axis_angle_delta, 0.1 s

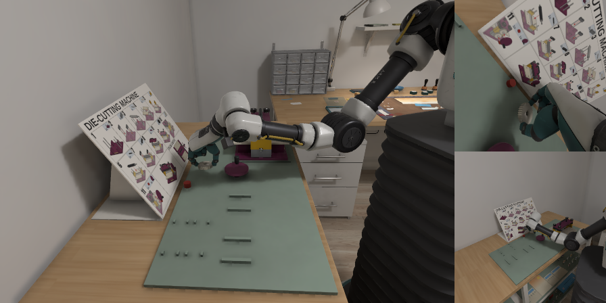R 601 -330 56, -12 -33 -94, 95 -32 -1, 24, tips 15 19 124, 15 74 125, 7 44 66, -10 41 59, -21 40 53. Base. Camera 715 410 455, -22 -87 -44, -96 27 -4

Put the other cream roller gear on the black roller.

position: -1.2 -1.1 3.1; rotation: 0.97 -0.17 0.20 7.4; gripper: 0.9; thumb: 0.1 1.4 -0.3; index: 0.2 -1.6 -0.3; middle: 0.0 0.0 -0.3; ring: 0.0 0.1 -0.2; little: 0.0 0.1 -0.1
base: 0.0 0.0 0.0
